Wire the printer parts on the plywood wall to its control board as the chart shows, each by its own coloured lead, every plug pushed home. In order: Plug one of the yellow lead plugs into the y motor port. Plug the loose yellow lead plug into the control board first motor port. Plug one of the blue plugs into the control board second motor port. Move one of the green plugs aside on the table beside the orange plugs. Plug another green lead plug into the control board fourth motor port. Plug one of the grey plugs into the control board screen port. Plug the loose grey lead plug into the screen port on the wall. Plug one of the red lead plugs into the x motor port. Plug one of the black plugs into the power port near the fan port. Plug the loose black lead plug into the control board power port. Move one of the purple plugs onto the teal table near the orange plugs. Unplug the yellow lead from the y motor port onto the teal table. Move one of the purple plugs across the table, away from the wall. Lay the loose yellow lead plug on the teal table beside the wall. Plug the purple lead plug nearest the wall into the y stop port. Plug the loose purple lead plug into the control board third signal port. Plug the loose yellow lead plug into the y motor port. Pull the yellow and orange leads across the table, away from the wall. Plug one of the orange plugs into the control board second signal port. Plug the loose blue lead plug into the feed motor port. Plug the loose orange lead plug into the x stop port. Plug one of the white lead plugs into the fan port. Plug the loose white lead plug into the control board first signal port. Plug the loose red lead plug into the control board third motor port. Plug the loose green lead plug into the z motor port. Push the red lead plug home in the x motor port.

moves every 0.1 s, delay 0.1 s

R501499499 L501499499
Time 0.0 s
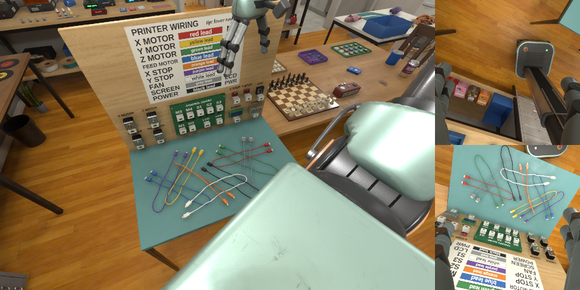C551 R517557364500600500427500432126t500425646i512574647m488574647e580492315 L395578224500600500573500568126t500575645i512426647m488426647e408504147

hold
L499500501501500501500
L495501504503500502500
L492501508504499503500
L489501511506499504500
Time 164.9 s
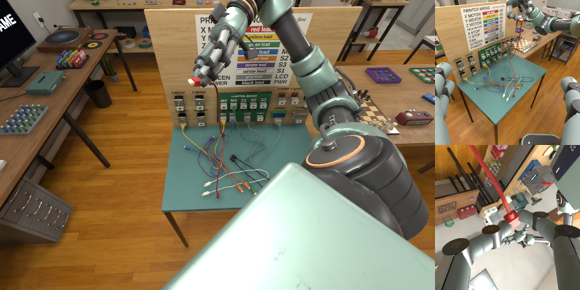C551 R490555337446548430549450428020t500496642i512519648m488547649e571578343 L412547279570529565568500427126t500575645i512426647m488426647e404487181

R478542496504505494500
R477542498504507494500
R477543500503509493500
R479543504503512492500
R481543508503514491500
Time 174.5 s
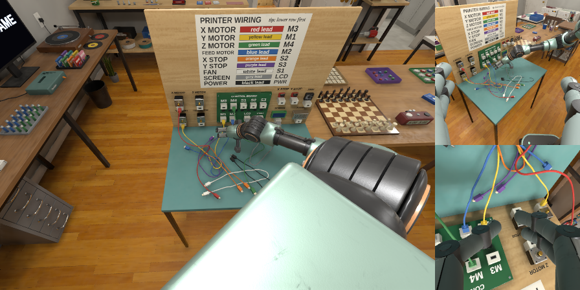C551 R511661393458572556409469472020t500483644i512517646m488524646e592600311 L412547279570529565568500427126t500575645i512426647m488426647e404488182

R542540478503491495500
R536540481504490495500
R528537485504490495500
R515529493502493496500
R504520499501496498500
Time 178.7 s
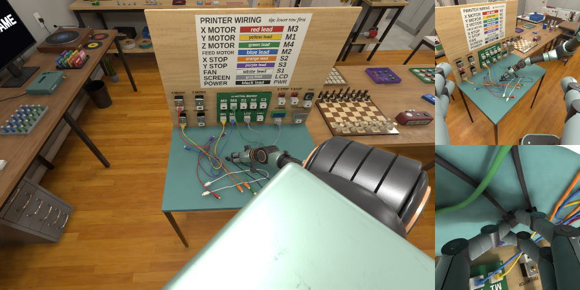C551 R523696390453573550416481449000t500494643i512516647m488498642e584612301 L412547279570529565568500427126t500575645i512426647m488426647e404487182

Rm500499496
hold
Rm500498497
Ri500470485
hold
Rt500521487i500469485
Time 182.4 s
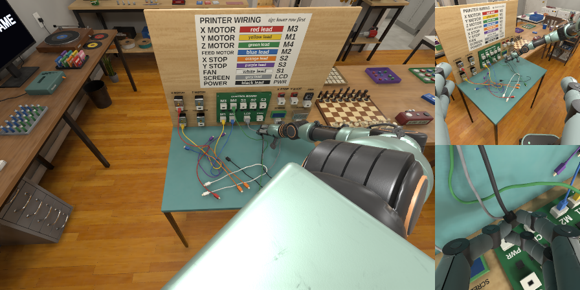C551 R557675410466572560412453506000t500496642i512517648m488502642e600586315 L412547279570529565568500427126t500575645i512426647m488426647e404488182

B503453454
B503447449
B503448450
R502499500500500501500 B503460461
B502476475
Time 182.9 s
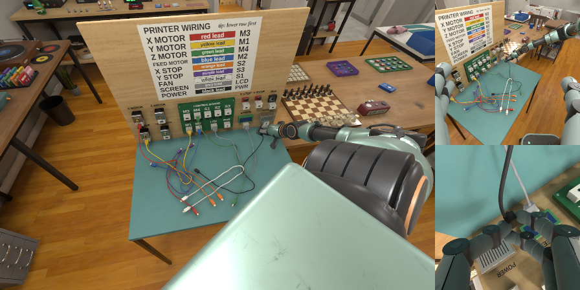C552 R557676409465572560412453506000t500496642i512517648m488502642e599586313 L412547279570530565568499427126t500575645i512426647m488426647e403487180

hold
hold
hold
hold
R504504503
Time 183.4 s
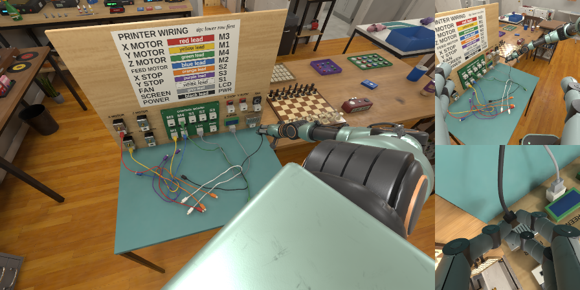C551 R557674411465572560412453506000t500496642i512517648m488502642e601586317 L411547278570528565568500427126t500575645i512426647m488426647e404488182

hold
hold
hold
hold
hold
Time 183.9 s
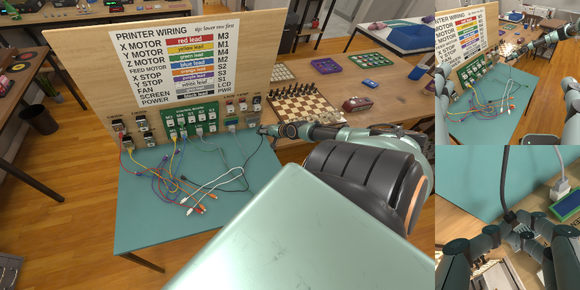C551 R557676410465572560412452506000t500496642i512517648m488502642e599586314 L412546279570529565568500427126t500575645i512426647m488426647e403487181

hold
hold
hold
R501501500
R499508502
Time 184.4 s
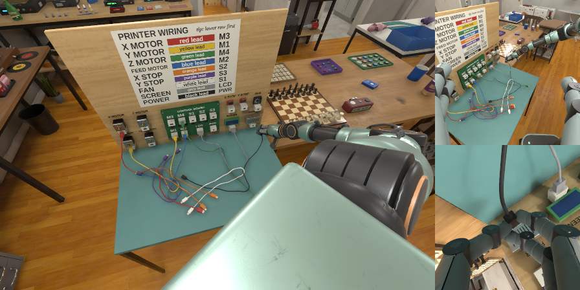C551 R557676410465572560412452506000t500496642i512517648m488502642e600586315 L412547279570529565568500427126t500575645i512426647m488426647e404487181

R497516506
R495520514
R493520522
R492514524
R494504520
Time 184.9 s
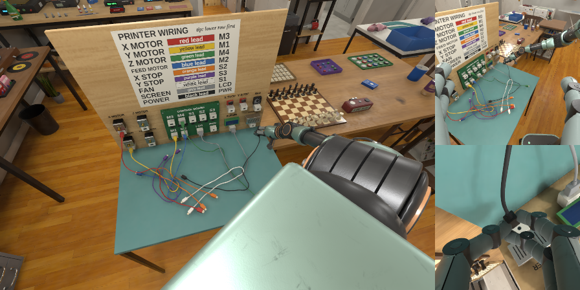C551 R555684417465572560412452506000t500496642i512517648m488502642e589600315 L412547279570529565568500427126t500575645i512426647m488426647e404487182

R498499511
hold
hold
hold
hold
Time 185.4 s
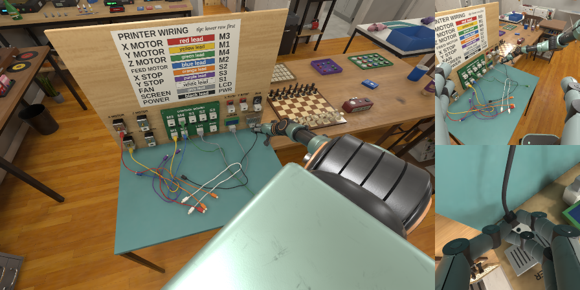C551 R554685422465572560412452506000t500496642i512517648m488502642e582603318 L412547279570529565568500427126t500575645i512426647m488426647e404487181

R500499504499498501500
R500498507499497503500
R500498509499497504500
R499498508500497503500
R498498506500498502500
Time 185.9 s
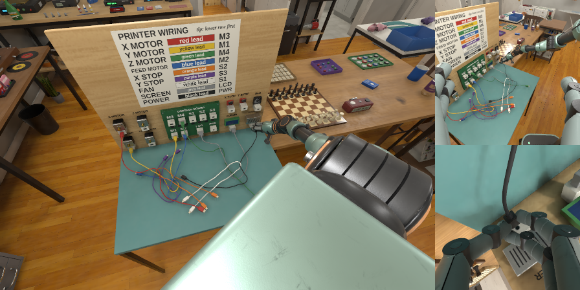C551 R554685425461572558414450504000t500496642i512517648m488502642e578603322 L412547279570529565568500427126t500575645i512426647m488426647e404487181

R499498504
R499498504
R499499504
R499499506
R498499508
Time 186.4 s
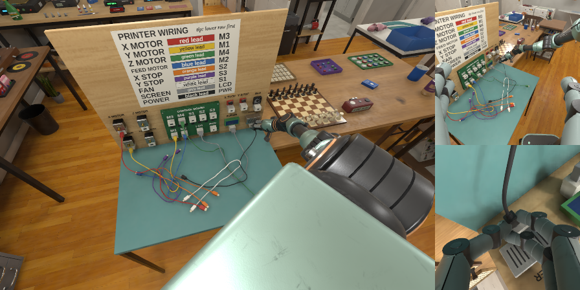C551 R553685428458571557415448502000t500496642i512517648m488502642e573603326 L412547279570529565568500427126t500575645i512426647m488426647e404488182

R498499509
R497499509
R497499510
R498499510
R498499509m500493496
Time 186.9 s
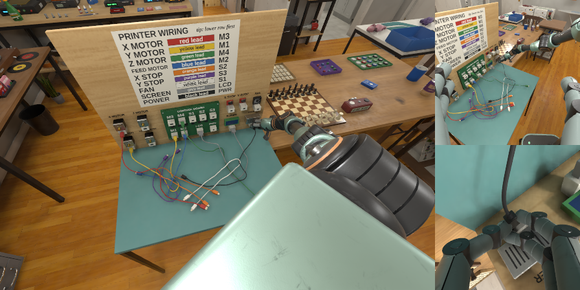C551 R552685431458571556415448502000t500497642i512517648m488501641e566602332 L411547279570529565568500427126t500575645i512426647m488426647e404488183

Rm500490495
R500498506m500487493
R500498502m500484492
R500498501m500489494
R499498501m500495497
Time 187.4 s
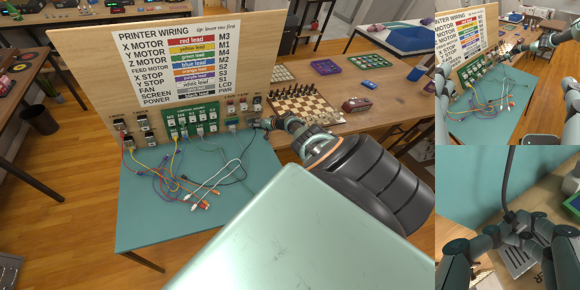C551 R553685430458571557414448502000t500497642i512517648m488500640e568602330 L412547279570529565568500427126t500575645i512426647m488426647e404488183

hold
hold
Rt500487501i500503500m500497498
Rt500485500i500504500
Rt500486499i500506500
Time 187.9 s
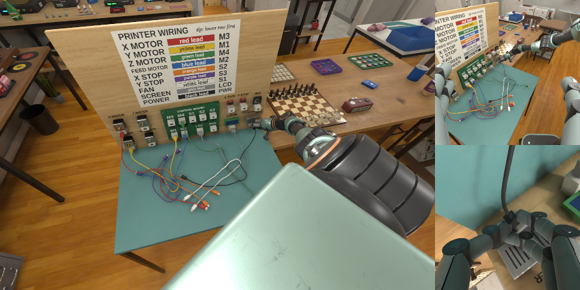C551 R552685430458571557415448502000t500495642i512517648m488500640e569603329 L412547279570529565568500427126t500575645i512426647m488426647e404487182

R501499501t500488501
Rt500497502i500500501m500499501
Rt500501502i500497500
Rt500504501m500500502
Rm500502502
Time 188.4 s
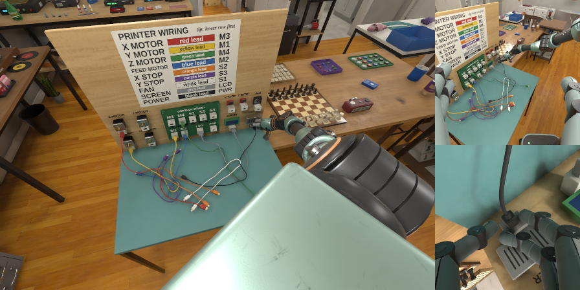C551 R552685430458571557415448502011t500481643i512521649m488497639e569602329 L412547279570529565568500427126t500575645i512426647m488426647e404488182

Rm500503502
Rm500504502
Rm500505502
Rm500506501
Rt500496502i500500498m500525508
R502496497m500529509
R502492493i500499498m500532510
R502487488i500498498m500529507
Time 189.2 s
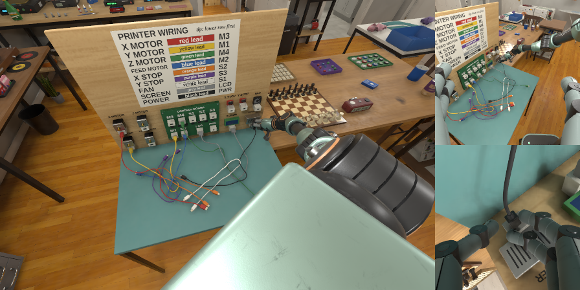C551 R553685429459571557414448503018t500480645i512522647m488509643e570603328 L412547279570529565568500427126t500575645i512426647m488426647e404487182

R501484481501499499500i500498499m500514503
R494481473501496498500m500496499
R483477468501494497500i500500501m500490498
R471476465502492496500m500490498
R462476463502491496500
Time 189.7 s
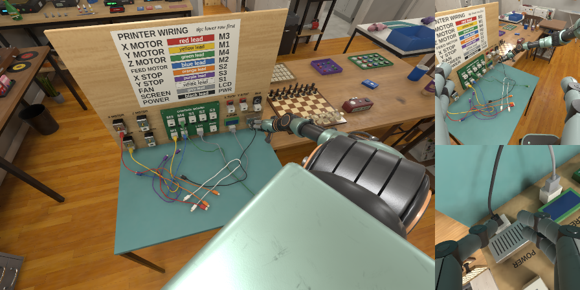C551 R549676417459572556412452497025t500480646i512519646m488523647e589597318 L412546279570529565568500427126t500575645i512426647m488426647e404487181

R457478463502491497500
R456481464502491497500
R455485463502492497500
R454488462502492497500
R452492460503491496500
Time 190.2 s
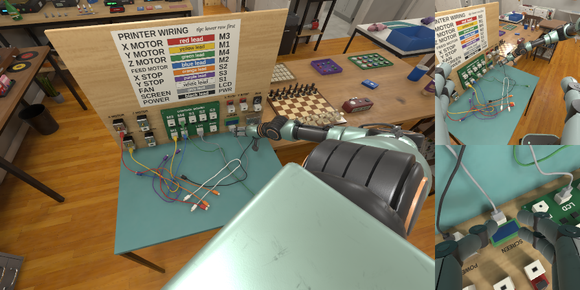C551 R523666396455573552411459480023t500480646i512519647m488520646e599588314 L412547279570529565568500427126t500575645i512426647m488426647e404487182

R453495461503491496500
R452500460503491496500
R452504460503491497500
R452509461503491497500
R452512461504491496500
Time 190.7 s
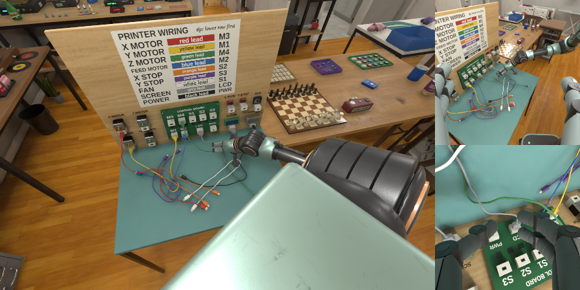C551 R501667378452573549413466465023t500480646i512519647m488520646e592605303 L412547279570529565568500427126t500575645i512426647m488426647e404487182

R453517462504491496500
R455521462504490496500
R458524465504489496500
R460526469504489497500
R469525481504491497500
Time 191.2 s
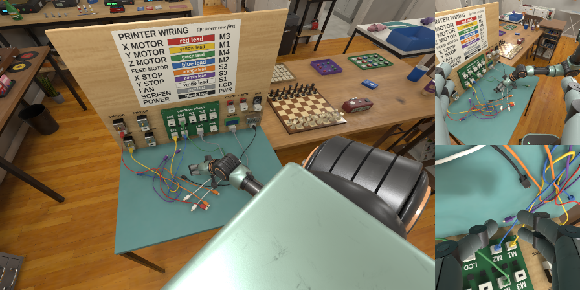C551 R477678359449573546418476448023t500480646i512519647m488520646e565626279 L412547279570529565568500427126t500575645i512426647m488426647e404487182

R480522492503493498500
R491513498502495499500
hold
hold
R502499499
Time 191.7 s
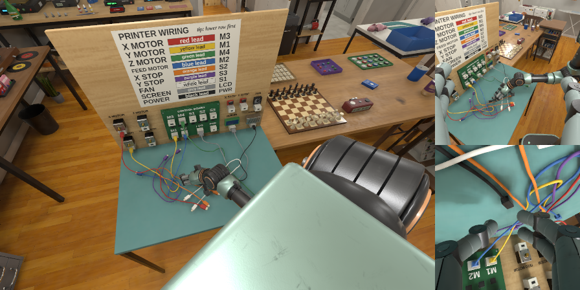C551 R469685356447573544423481439023t500480646i512519647m488520646e554629273 L412547279570529565568500427126t500575645i512426647m488426647e404487182

hold
hold
R501500501
hold
hold
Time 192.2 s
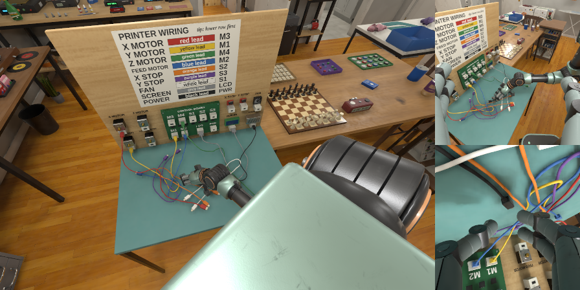C551 R469686356447573544423480439023t500480646i512519647m488520646e554629273 L412547279570529565568500427126t500575645i512426647m488426647e404488182

hold
R497504503 L502499499
R493510507
R489514509500499500500
R488515509500497500500
R490515507
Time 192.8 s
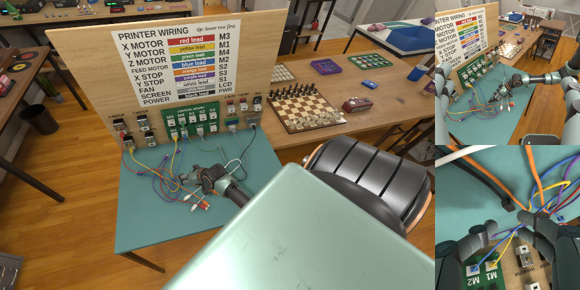C551 R466689359447573543423480439023t500480646i512519647m488520646e550630276 L412547279570529565568500427126t500575645i512426647m488426647e404487182

R494513504
R497510501
R499507500
hold
hold
